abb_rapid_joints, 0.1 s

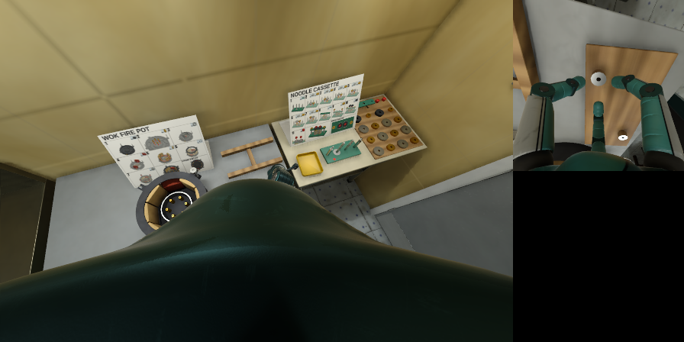R joints 22 -6 96 17 -54 154, 393 -98 67, 0 2 -100, -100 2 0, 47, tips 0 -32 153, 28 16 153, -28 16 153. Torso joints 839. Base. Camera 90 -2 911, 41 -1 -91, -2 -100 0
MoveAbsJ [22.3,-5.9,96.5,17.2,-53.9,153.9], vmax, fine, tool0;
g_MoveTo 47.2;
Set_thumb [0.0,-32.1,152.6];
Set_index [27.6,15.9,152.9];
Set_middle [-27.5,15.9,152.7];
Set_torso [839.4];
Set_base [0.0,0.0,0.0];

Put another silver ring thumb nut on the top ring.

MoveAbsJ [22.3,-5.4,95.9,16.1,-53.6,155.0], vmax, fine, tool0;
g_MoveTo 47.5;
Set_thumb [0.0,-32.3,152.7];
Set_index [27.2,15.5,152.5];
Set_middle [-27.9,15.9,152.8];
Set_base [0.1,0.0,0.0];
